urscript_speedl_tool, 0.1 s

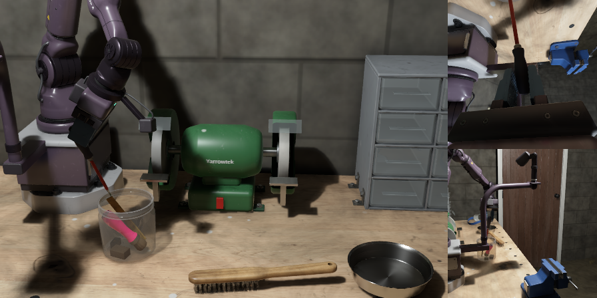R -265 362 973, -50 85 14, -12 9 -99, 20. Camera 617, 0 38 93, 100 1 0

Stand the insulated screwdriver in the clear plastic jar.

speedl(in_tool([0.115, 0.004, 0.090, 0.00, 0.00, 0.00]), a=5)
rq_move(254)
